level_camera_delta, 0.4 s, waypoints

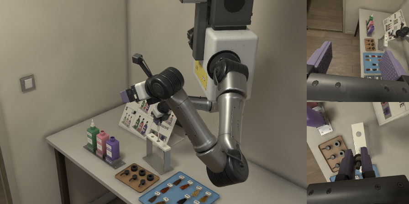R 35 1025 1740, -25 90 36, 82 0 57, 15. L -45 534 1086, -52 51 69, 79 -3 62, 94. Base. Camera 1313, 0 46 89, 100 -1 0

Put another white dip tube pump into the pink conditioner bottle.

R484427503501496500498 L500500500 B500500500
